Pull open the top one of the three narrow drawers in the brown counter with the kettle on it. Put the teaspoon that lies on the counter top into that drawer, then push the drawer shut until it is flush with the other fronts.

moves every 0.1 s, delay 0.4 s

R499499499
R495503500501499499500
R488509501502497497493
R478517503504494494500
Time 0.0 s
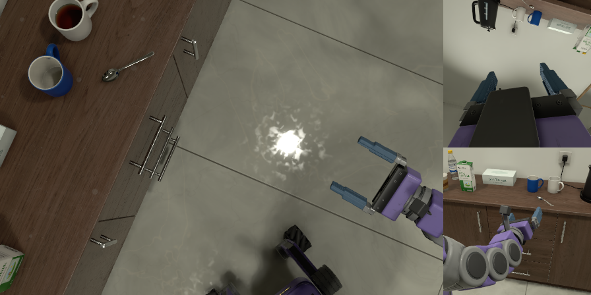C584 R558782273413506550457541420094e632737203

R469525505506491491495
R463531506507490490500
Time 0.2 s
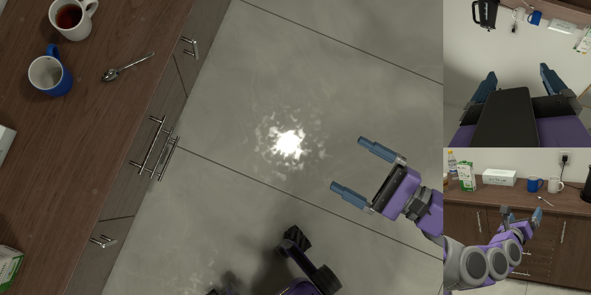C584 R558782273413506550457541420094e632737203

R460533506507490489495
R459535506508489488500
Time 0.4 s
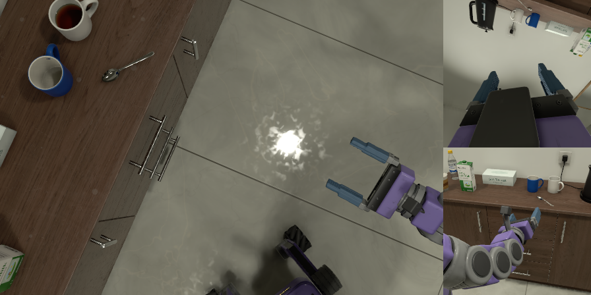C584 R554785273412508547461544419087e631739205

R459536507508489488495
R460536508508490488500
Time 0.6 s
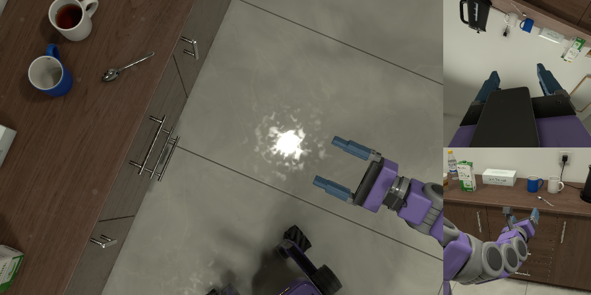C584 R547792275409512541470551419082e628741212

R460535507508490488494
R460535507508489488500
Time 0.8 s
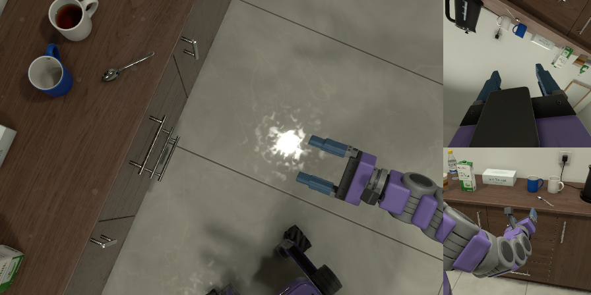C584 R538799276407517534481557420077e623745220

R460535507508489488495
R460535507508490488500
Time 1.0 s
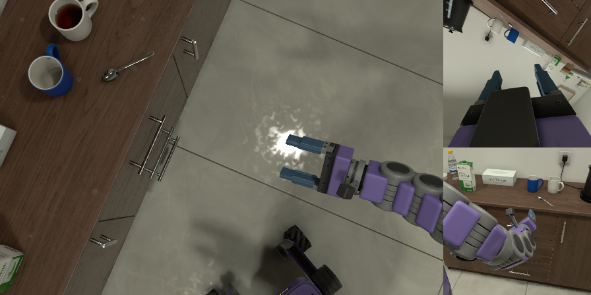C584 R529808278406523527494563423072e616748229

R461535507508490488495
R461535507508490488500
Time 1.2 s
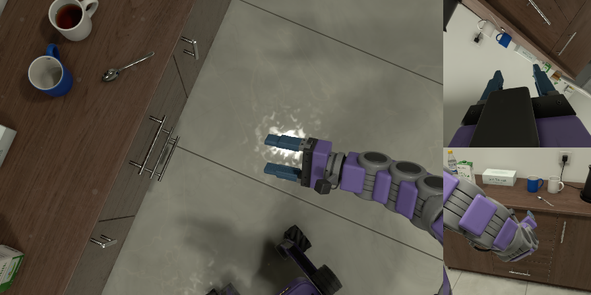C584 R523814279407528522503567426066e607751237

R461535509509490488495
R460535508508490488500
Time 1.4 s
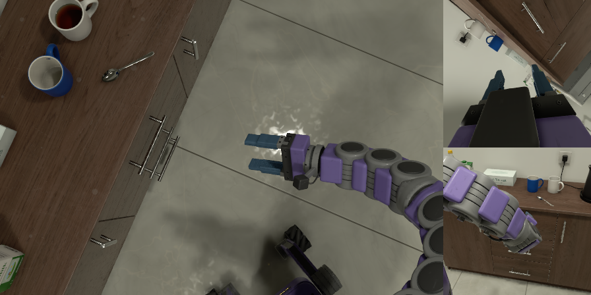C584 R512824282408537514518571432061e597753244

R461535509508491488496
R461534508508491489500
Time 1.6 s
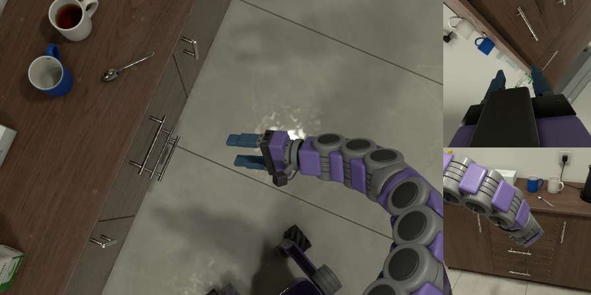C584 R503832283410544508530573438056e585755251

R462535508508492490495
R462534507508492490500
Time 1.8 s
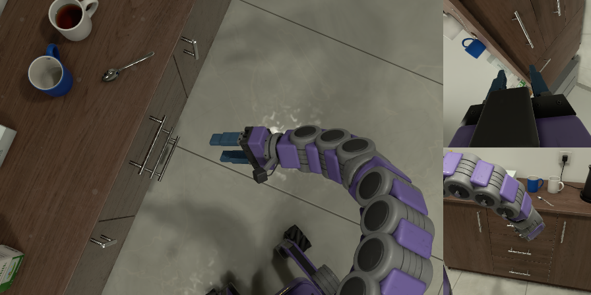C584 R494841285414551503541573446051e573758256

R464533505507492490500
R468529503506494493500
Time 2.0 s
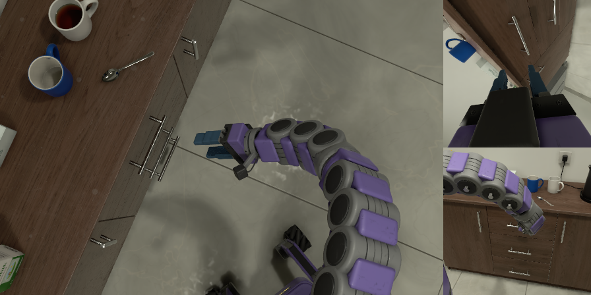C584 R486849287418558500551572454047e559761260

R474524502504498496500
R481516501502500498500
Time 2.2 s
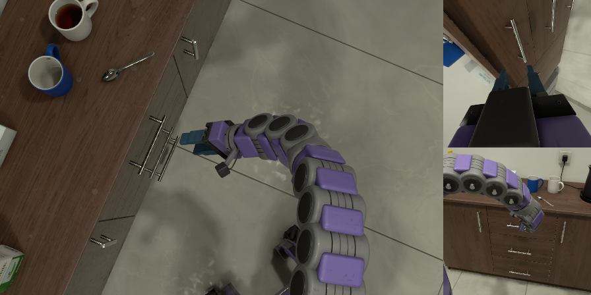C584 R477857288423563497559571461042e546765262

R488510500
R494505500
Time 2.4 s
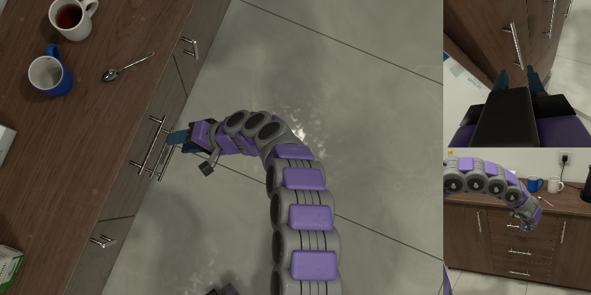C584 R469864289427569495566568469042e534770263

hold
hold
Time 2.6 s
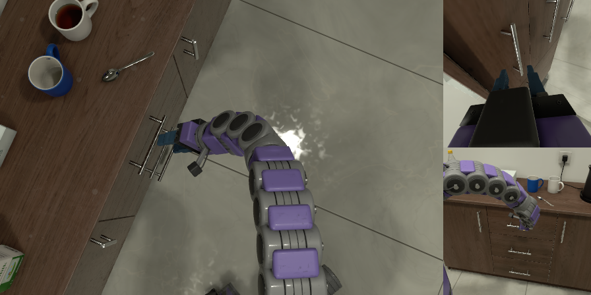C584 R464870289429570495568567471042e526775263

hold
hold
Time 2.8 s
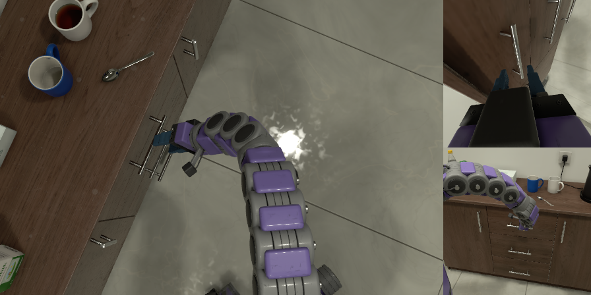C584 R462872290429571495569567471042e522777262

hold
R501497499
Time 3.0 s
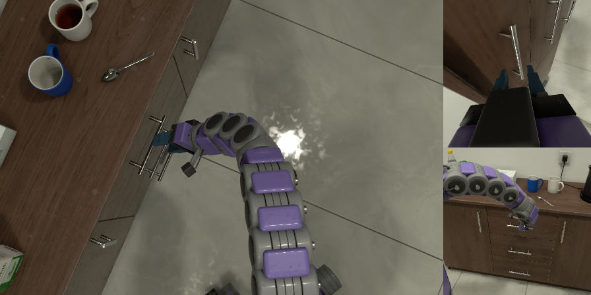C584 R462872290429571496569567471042e522778262

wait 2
R500499500
hold
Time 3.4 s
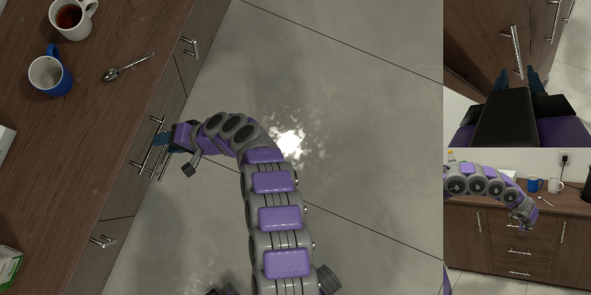C584 R462872290429571496569567471042e522778262

R499500500500500500494
R496505500
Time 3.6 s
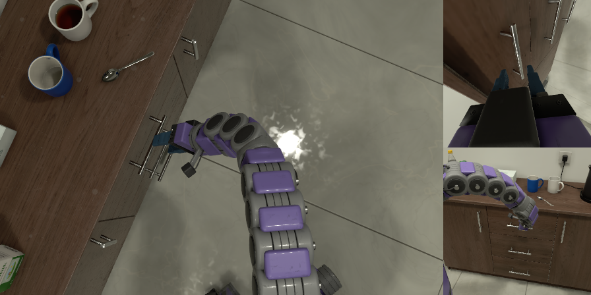C584 R462871290429571496568567471042e522777262

R492512500500500500492
R488517500
R486518500501501500500
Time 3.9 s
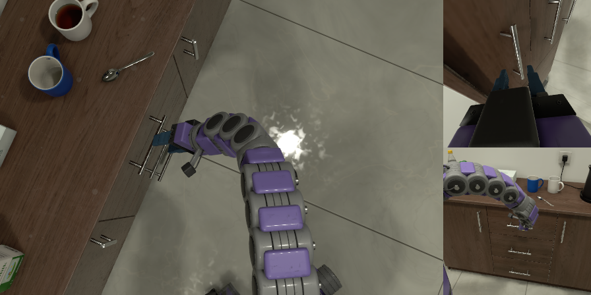C584 R462872290429571496569567471042e522778262

R485517500
R485513499
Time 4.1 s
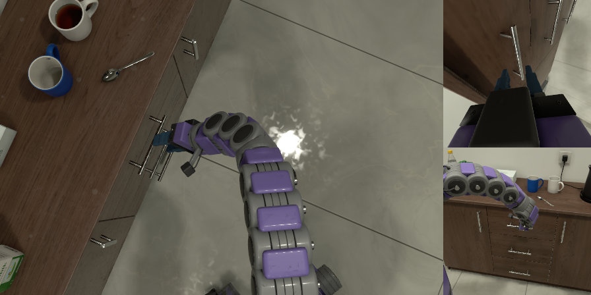C584 R461873290429571496569567471036e521779262

R489511498
R493507498
